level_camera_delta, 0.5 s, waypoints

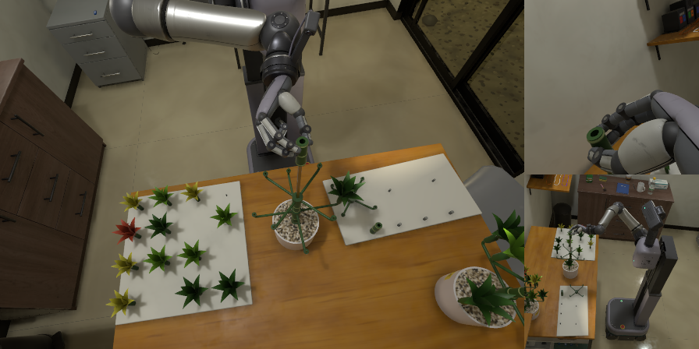R 28 340 231, 55 35 -75, -81 3 -58, 12, tips 13 25 104, 21 49 106, 5 51 105, -8 37 47. Base. Camera 807, -8 88 47, 100 9 0

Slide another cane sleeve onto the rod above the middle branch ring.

R500512500502500500488t501510498i499495498m501496498r500500500 B500500500
